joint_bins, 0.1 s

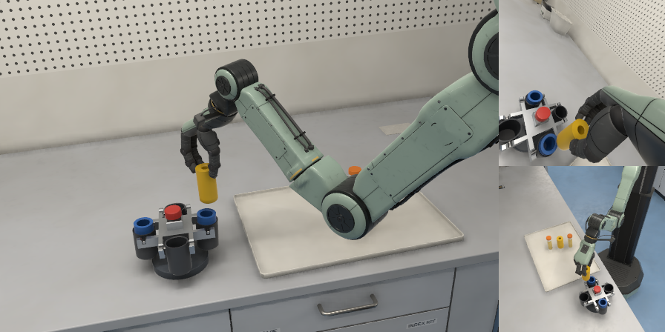R joints 2 31 101 -3 -96 3, 721 -16 1138, -1 0 -100, 99 -12 -1, 36, tips 20 27 149, 31 82 150, 8 83 150, -13 52 68. Torso joints 786. Base. Camera -63 707 1686, 59 -66 -46, -77 -63 -7

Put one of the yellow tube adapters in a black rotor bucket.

124 136 110 126 137 131 48 128 128 128 128 128 128 128 128 128 128 128 128 128 128 128 128
